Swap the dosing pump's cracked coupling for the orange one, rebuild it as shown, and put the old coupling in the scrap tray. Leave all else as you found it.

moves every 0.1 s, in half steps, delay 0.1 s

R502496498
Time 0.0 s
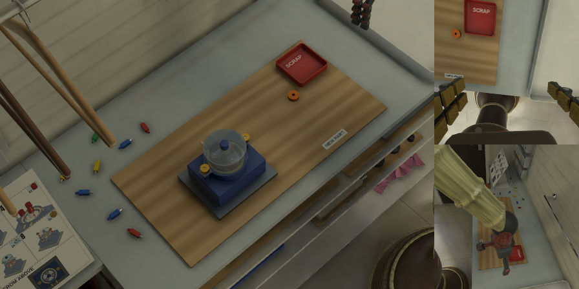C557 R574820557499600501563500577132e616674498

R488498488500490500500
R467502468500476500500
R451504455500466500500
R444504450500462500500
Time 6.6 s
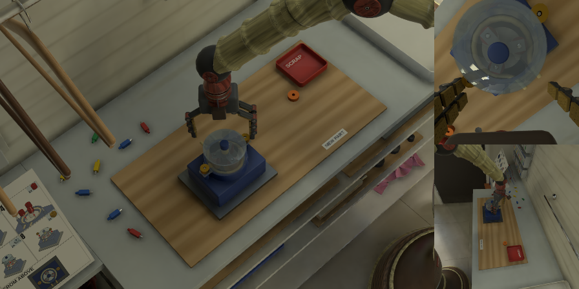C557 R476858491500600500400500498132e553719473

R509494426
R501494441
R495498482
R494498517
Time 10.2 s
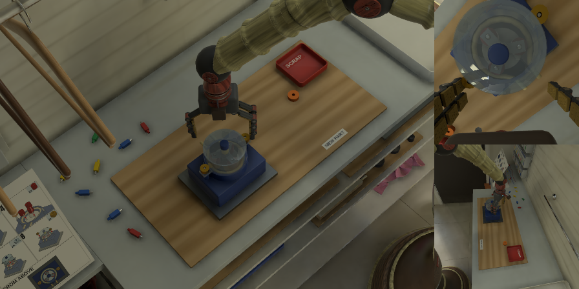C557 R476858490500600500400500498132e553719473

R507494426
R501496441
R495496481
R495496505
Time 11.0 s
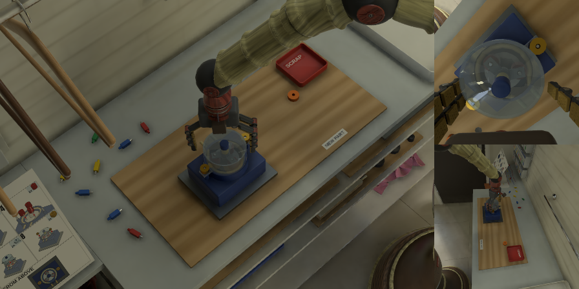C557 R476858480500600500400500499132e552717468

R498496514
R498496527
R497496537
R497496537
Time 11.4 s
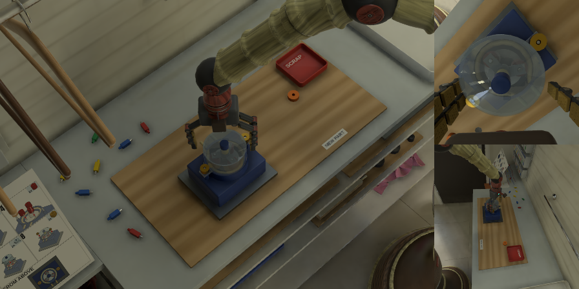C557 R476858483501600500400501499132e552718469

R497494537
R499494533
R502494524
R508494503
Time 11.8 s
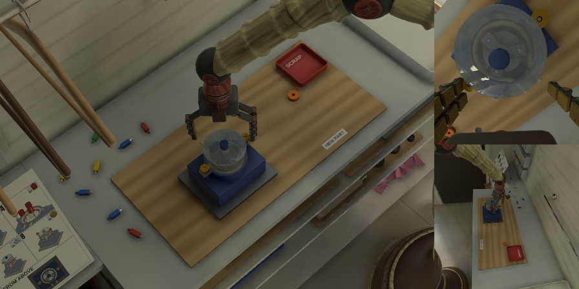C557 R476858490500600500400500498132e553719473

R511494462
R510496428
R502496443
R493494483
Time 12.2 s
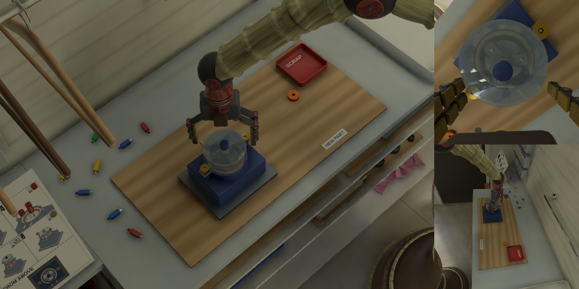C557 R477858483500600500400500498132e553717469

R492496517
R496496531
R497496537
R497496535
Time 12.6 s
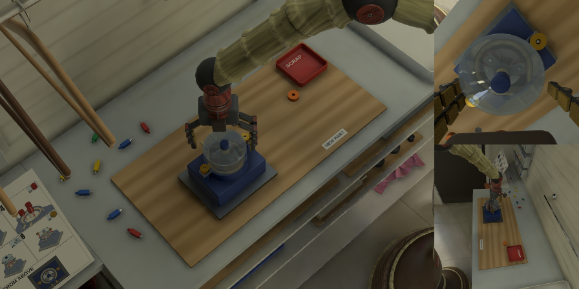C557 R476858483500600500400500499132e552718469

R497496535
R499496535
R504496524
R509494505
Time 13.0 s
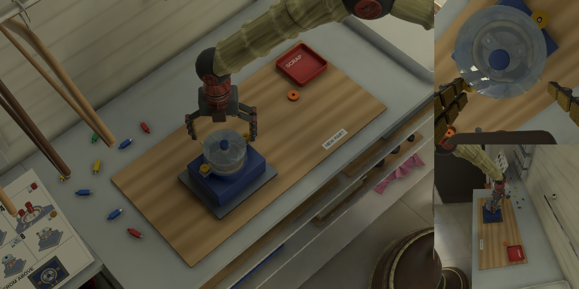C557 R476858489501600500400501498132e553719473

R511494462
R508494428
R501496441
R493496481
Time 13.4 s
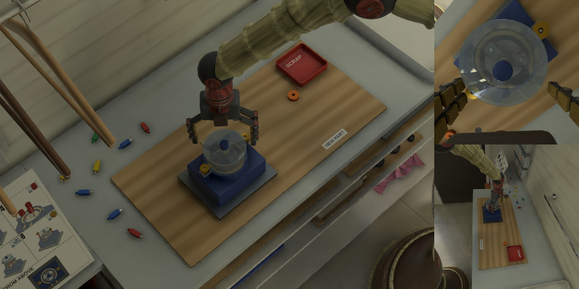C557 R477858483500600500400500498132e553717469

R494496517
R499496533
R497496537
R497496535
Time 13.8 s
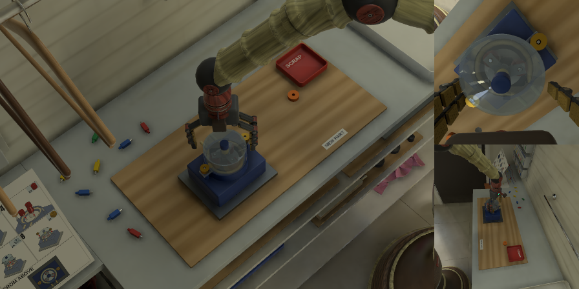C557 R476858483500600500400500499132e553718469

R497496533
R499494533
R504494524
R509494505
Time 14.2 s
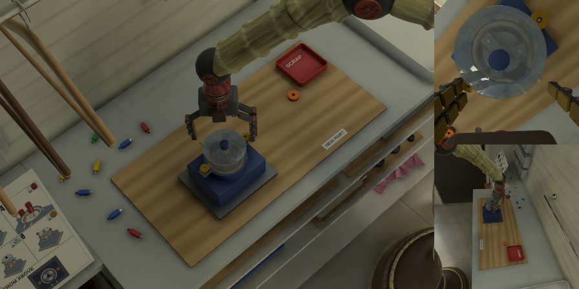C557 R476859489501600500400501498132e553719473

R511494462
R508496428
R501496441
R493494481
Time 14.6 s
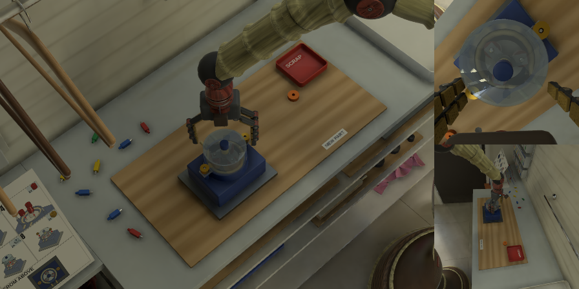C557 R477858483500600500400500498132e553717469

R494496517
R499496533
R499496536
R497496535
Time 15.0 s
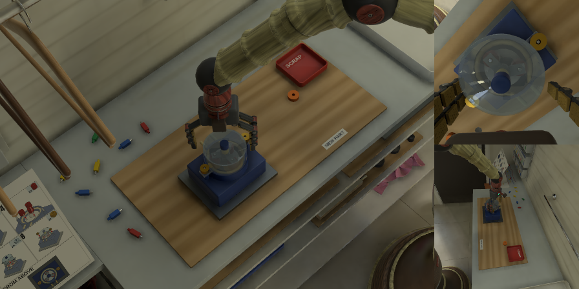C557 R476858483500600500400500499132e553718469

R499496533
R499496533
R504494524
R509494505
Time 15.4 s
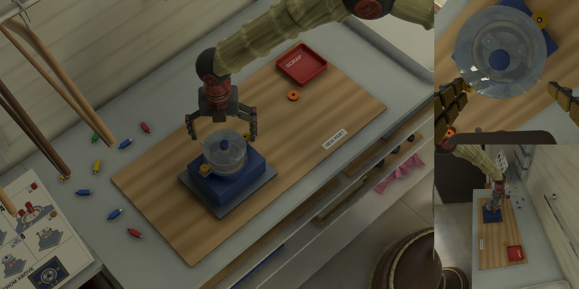C557 R476858489501600500400501498132e553719473

R513496462
R508496428
R499496441
R493494479
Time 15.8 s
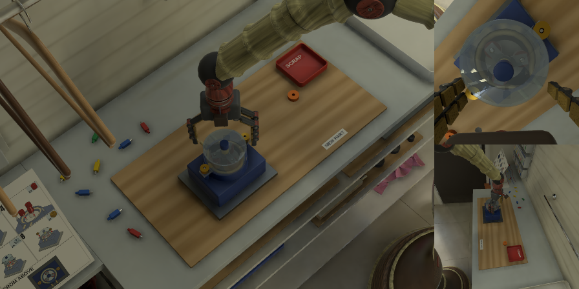C557 R477858483500600500400500498132e553717469

R495496505
hold
hold
hold
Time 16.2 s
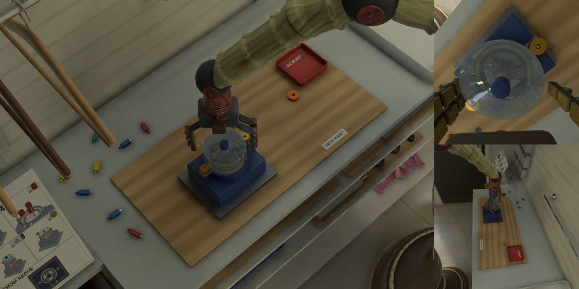C557 R476858480500600500400500499132e553718468

R498496512
R498496525
R497494535
R496494539
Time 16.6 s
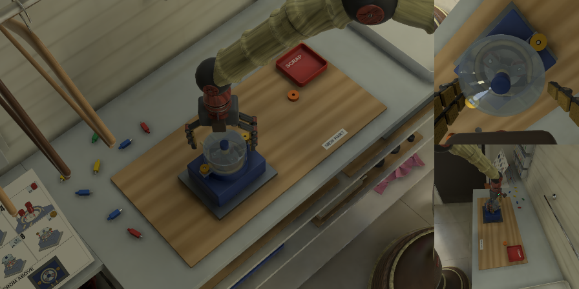C557 R476858482501600500400501499132e552718469

R498494539
R499494535
R503494522
R508494503
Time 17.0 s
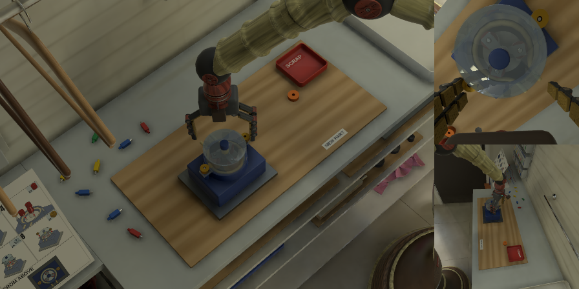C557 R476858490500600500400500499132e553719473

R511496462
R508496428
R501496441
R493494483
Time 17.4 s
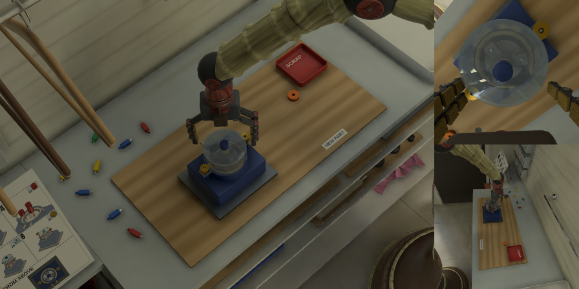C557 R477858483500600500400500498132e553717469

R494496517
R496496531
R497494537
R497496537
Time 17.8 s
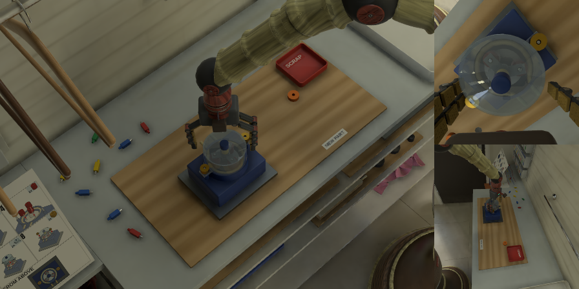C557 R476858483500600500400500498132e553718469

R497494535
R499494533
R502494524
R509494505
